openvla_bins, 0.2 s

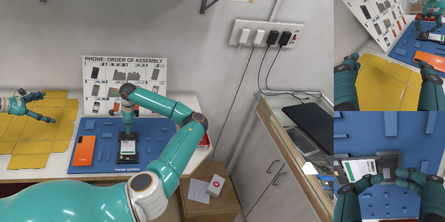R -180 97 1086, -11 74 66, -10 -67 74, 22, tips 0 -20 130, 12 19 131, -12 19 131. L -514 -14 994, 60 5 80, 54 71 -45, 126, tips 0 75 145, 12 -74 147, -12 -74 147. Base. Camera 849, 11 -75 -65

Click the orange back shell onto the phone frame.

128 128 128 128 128 128 45 128 128 127 128 128 128 128 128 128 128 128 128 128 128 128 255 128 128 128 128 128 128 128 128 128 128 128 128
